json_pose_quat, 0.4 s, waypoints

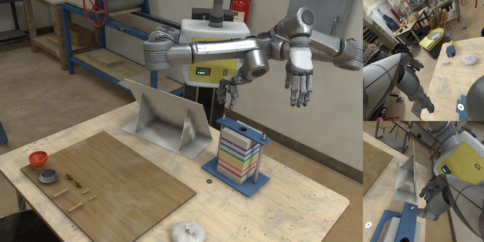R 418 31 307, 0 0 -100, -86 -50 0, 32, tips 15 27 134, 26 75 135, 7 75 135, -11 43 71. L 621 195 463, 0 0 -100, -100 0 0, 104, tips 9 10 133, 25 -112 135, 6 -113 135, -11 -113 131. Base. Camera 1613 -204 953, -85 4 -52, 2 100 6
{"right": {"position": [0.418, 0.031, 0.307], "rotation": [0.001, -0.867, 0.498, 0.001], "gripper": 0.032, "thumb": [0.015, 0.027, 0.134], "index": [0.026, 0.075, 0.135], "middle": [0.007, 0.075, 0.135], "ring": [-0.011, 0.043, 0.071]}, "left": {"position": [0.621, 0.195, 0.463], "rotation": [0.001, 0.707, -0.707, -0.001], "gripper": 0.104, "thumb": [0.009, 0.010, 0.133], "index": [0.025, -0.112, 0.135], "middle": [0.006, -0.113, 0.135], "ring": [-0.011, -0.113, 0.131]}, "base": [0.000, 0.000, 0.000]}

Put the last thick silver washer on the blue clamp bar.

{"right": {"position": [0.418, 0.031, 0.306], "gripper": 0.048, "thumb": [0.011, 0.005, 0.136], "index": [0.022, 0.099, 0.137], "middle": [0.005, 0.052, 0.111], "ring": [-0.011, 0.044, 0.071]}}
